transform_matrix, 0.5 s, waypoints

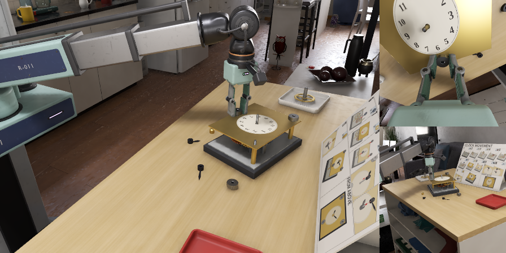R 721 288 100, 0 0 -100, -60 -80 0, 25. Base. Camera 996 -444 489, -44 75 -50, 87 50 -1
matrix: 0.796 -0.605 -0.002 0.721 -0.605 -0.796 -0.003 0.288 0.000 0.003 -1.000 0.100; gripper: 0.025
base: 0.000 0.000 0.000

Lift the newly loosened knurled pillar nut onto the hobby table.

matrix: 0.747 0.665 0.002 0.721 0.665 -0.747 -0.003 0.288 0.000 0.003 -1.000 0.101; gripper: 0.000
